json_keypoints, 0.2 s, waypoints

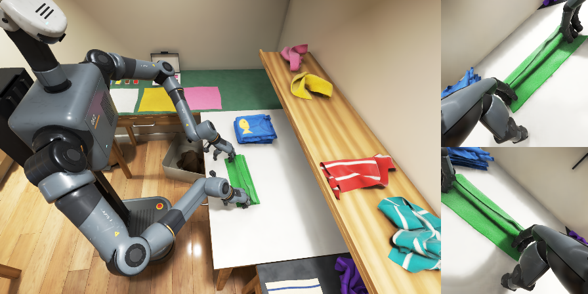R 579 -169 822, -8 0 -100, 99 9 -8, 58, tips 17 9 123, 27 83 125, 6 84 124, -16 84 121. L 564 75 823, -9 1 -100, -99 11 9, 58, tips 17 -10 124, 27 -84 125, 6 -84 125, -16 -84 121. Base. Camera 413 -574 1721, 13 63 -77, 99 -14 5
{"right": {"points": [588.6, -169.2, 941.9, 540.9, -172.8, 825.2, 618.1, -165.4, 819.3], "thumb": [16.8, 9.4, 123.4], "index": [26.9, 83.4, 124.6], "middle": [5.6, 83.8, 124.2], "ring": [-15.9, 83.8, 121.1]}, "left": {"points": [574.1, 73.9, 942.5, 525.1, 79.3, 826.3, 602.4, 70.8, 819.6], "thumb": [16.8, -9.5, 123.7], "index": [26.9, -84.0, 124.9], "middle": [5.6, -84.1, 124.5], "ring": [-15.9, -84.4, 121.3]}, "base": [0.0, 0.0, 0.000]}

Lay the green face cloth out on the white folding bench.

{"right": {"points": [586.9, -169.2, 941.7, 539.0, -172.8, 825.1, 616.2, -165.5, 819.1], "thumb": [16.9, 9.8, 123.4], "index": [26.9, 84.4, 124.6], "middle": [5.6, 83.4, 124.3], "ring": [-16.1, 83.9, 121.2]}, "left": {"points": [572.4, 73.9, 941.3, 523.1, 79.3, 825.2, 600.6, 70.8, 818.3], "thumb": [17.0, -9.2, 123.7], "index": [26.9, -83.2, 124.1], "middle": [5.6, -83.7, 124.6], "ring": [-16.1, -83.9, 121.3]}}
